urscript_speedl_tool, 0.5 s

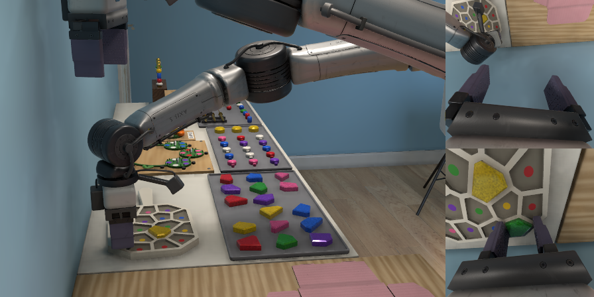R -182 465 945, 1 100 0, 22 -1 -97, 44. L -170 134 819, 0 100 0, -14 0 -99, 94. Base. Camera 1345, 0 31 95, 100 0 0

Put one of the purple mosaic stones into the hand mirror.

speedl(in_tool([0.154, 0.028, -0.040, 0.00, -0.01, 0.12]), a=5) # right
rq_move(148) # right
speedl(in_tool([0.000, 0.000, 0.000, 0.00, 0.00, 0.00]), a=5) # left
rq_move(0) # left
set_base([0.000, 0.000, 0.000])
